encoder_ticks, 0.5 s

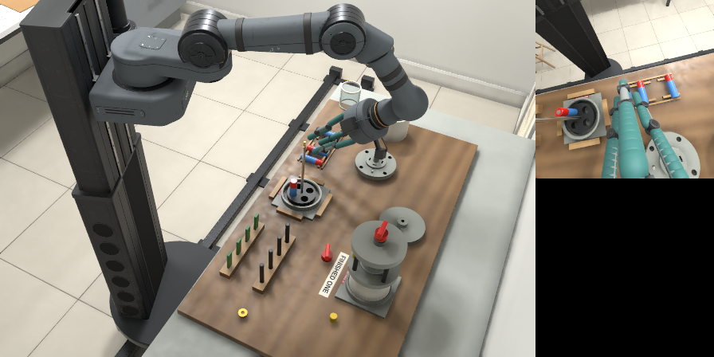R joints 7 -9 75 69 -13 95 134, 469 66 99, -67 23 -71, -4 94 35, 30. Torso joints 908. Base. Camera 482 -1013 1070, -9 69 -72, 99 13 0
2130,1943,2903,2832,1895,3130,3578,30,908,0,0,2048

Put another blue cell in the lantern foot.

2120,1951,2963,2803,1925,3082,3588,30,908,0,0,2048
